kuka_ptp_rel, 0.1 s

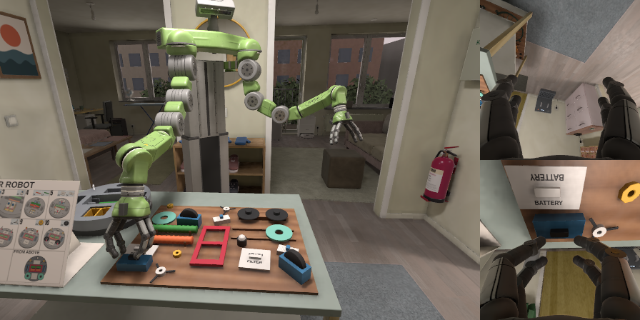R joints 40 32 17 38 159 76 69, 565 -596 74, 30 -25 -92, 64 77 0, 42, tips 18 -29 146, 18 29 146, -18 29 147, -18 -29 146. L joints 37 10 42 67 155 129 -5, 549 455 221, 41 -14 -90, 32 95 0, 126, tips 18 74 147, 18 -74 147, -18 -74 147, -18 74 147. Torso joints 784. Base. Camera 1175 -658 506, -77 55 -31, 59 81 -1

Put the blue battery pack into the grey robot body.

R: PTP_REL {A1 0.00, A2 0.57, A3 -0.78, A4 -0.63, A5 0.35, A6 -1.05, A7 0.36}
